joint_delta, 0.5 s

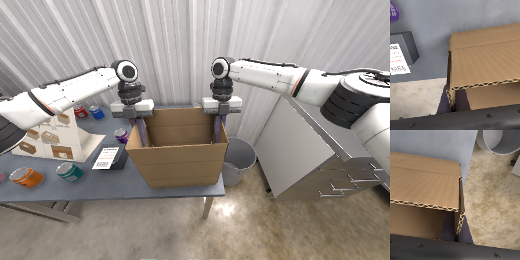R joints 93 15 -97 64 107 -98 45, 488 -95 966, -30 -2 -95, 7 -100 0, 3. L joints 83 34 -81 77 96 -106 48, 473 208 963, -31 -2 -95, 7 -100 -1, 3. Torso joints 396. Base. Head 0 46. Camera 151 0 1366, 70 0 -72, 0 -100 0

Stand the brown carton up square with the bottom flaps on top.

R496501500502499502500557 L516503473504518515501574 T498
